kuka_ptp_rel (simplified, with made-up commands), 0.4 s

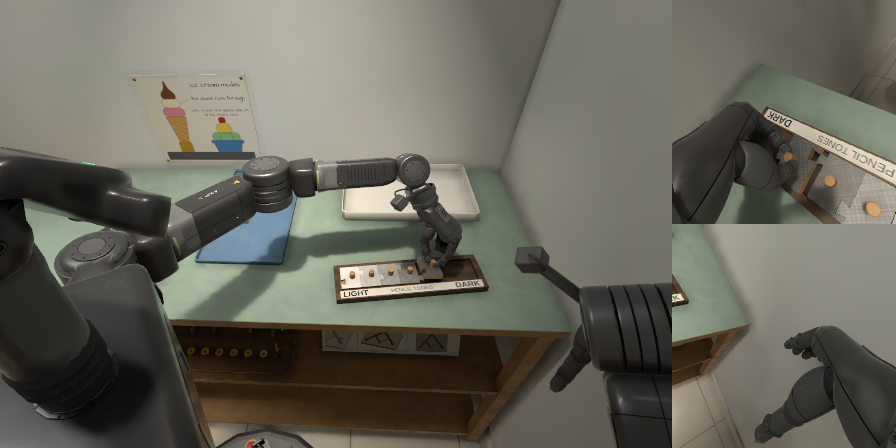R joints 92 48 -58 103 -116 95 -134, 544 -233 236, 0 0 -100, 100 0 0, 96, tips 15 -12 123, 21 106 124, 4 106 125, -13 107 122, -28 104 102. L joints 88 23 -82 50 111 -66 -38, 629 99 55, -17 -6 -98, -46 89 3, 1, tips 15 -35 124, 16 -58 125, 7 -44 68, -10 -40 60, -21 -40 54. Torso joints 234. Base. Camera 165 -251 693, 37 63 -69, 85 -53 -3

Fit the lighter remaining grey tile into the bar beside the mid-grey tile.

R: PTP_REL {A1 0.27, A2 -0.04, A3 0.11, A4 0.02, A5 0.12, A6 0.23, A7 0.00}
L: PTP_REL {A1 2.62, A2 3.89, A3 -4.48, A4 10.73, A5 -4.05, A6 6.38, A7 5.67}
L: GRIP(0.0)
L: SET_thumb({thumb_x 0.6, thumb_y 0.1, thumb_z 0.9})
L: SET_index({index_x -0.1, index_y 1.3, index_z 0.2})
L: SET_middle({middle_x 0.2, middle_y -0.1, middle_z -1.1})
L: SET_ring({ring_x -0.2, ring_y -1.8, ring_z -1.4})
L: SET_little({little_x -0.6, little_y -1.1, little_z -1.3})
SET_torso({t1 -1.5})
